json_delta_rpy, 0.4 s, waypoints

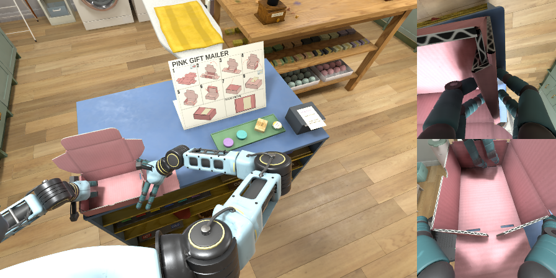R 411 -72 831, 7 71 -70, 100 -9 0, 112, tips 18 -94 113, 19 92 115, -19 92 115, -19 -95 113. L 440 114 825, 41 -5 -91, 14 99 0, 6, tips 25 21 131, 19 -1 126, -19 -2 127, -19 28 134. Base. Camera 26 -212 1627, 53 -17 -83, -27 -96 2

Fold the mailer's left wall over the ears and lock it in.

{"right": {"position": {"x": 5.0, "y": 1.7, "z": -4.3}, "rotation": {"roll": 1.2, "pitch": -0.1, "yaw": 2.8}, "thumb": {"thumb_x": 0.0, "thumb_y": 0.4, "thumb_z": 0.7}, "index": {"index_x": 0.0, "index_y": 4.5, "index_z": -4.0}, "middle": {"middle_x": 0.0, "middle_y": 2.0, "middle_z": -1.9}, "ring": {"ring_x": 0.0, "ring_y": 0.5, "ring_z": 0.0}}, "left": {"position": {"x": 0.0, "y": -1.1, "z": -2.0}, "rotation": {"roll": -0.4, "pitch": -0.1, "yaw": 0.0}, "grip": 0.00, "thumb": {"thumb_x": 0.1, "thumb_y": -1.6, "thumb_z": -0.1}, "index": {"index_x": 0.0, "index_y": 4.1, "index_z": -2.7}, "middle": {"middle_x": 0.0, "middle_y": -0.3, "middle_z": 0.2}, "ring": {"ring_x": 0.0, "ring_y": -2.1, "ring_z": -0.4}}, "base": {"forward": 0.0, "left": -0.1, "turn_left": 0.0}}
